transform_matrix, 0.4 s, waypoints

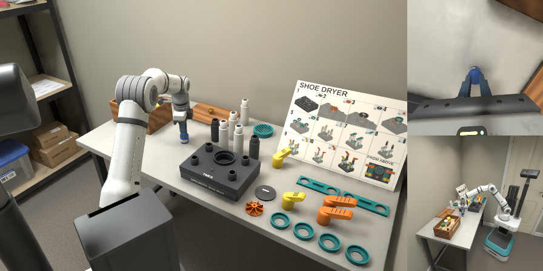R 481 -443 50, 1 -1 -100, 73 -68 2, 18. Base. Camera -489 60 752, 71 -44 -55, -55 -83 -4
matrix: 0.685 0.729 0.013 0.481 0.729 -0.684 -0.013 -0.443 0.000 0.018 -1.000 0.050; gripper: 0.018
base: 0.000 0.000 0.000

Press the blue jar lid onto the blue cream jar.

matrix: 0.685 0.729 0.006 0.481 0.729 -0.684 -0.005 -0.443 0.000 0.008 -1.000 0.056; gripper: 0.047
